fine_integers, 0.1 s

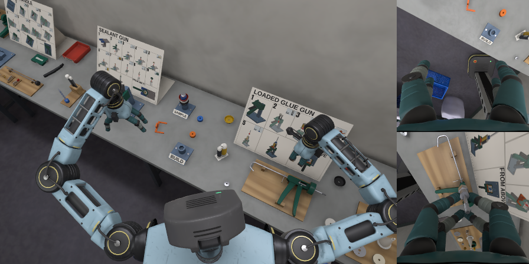R 418 -330 221, -1 0 -100, 73 -68 0, 8, tips 19 -10 130, 19 15 131, -19 8 130, -19 -3 130. L 473 318 351, 0 0 -100, 0 -100 0, 112, tips 19 66 131, 19 -66 131, -19 -66 131, -19 66 131. Base. Camera -45 -13 1180, 51 7 -86, 5 -100 -5
41836,-32997,22094,-28777,-12567,103,830,1857,-978,13040,1857,1472,13064,-1857,776,12973,-1857,-338,12986,47267,31798,35106,31412,-7,-44,11170,1857,6611,13104,1857,-6612,13102,-1857,-6612,13102,-1857,6614,13101,0,0,0

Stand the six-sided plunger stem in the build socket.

41800,-32955,22161,-28779,-12565,86,0,1857,-87,12646,1857,-8,12454,-1857,-516,12374,-1857,906,12339,47222,31857,35111,31410,-4,-33,11170,1857,6611,13104,1857,-6612,13102,-1857,-6612,13102,-1857,6614,13101,2854,4672,-353
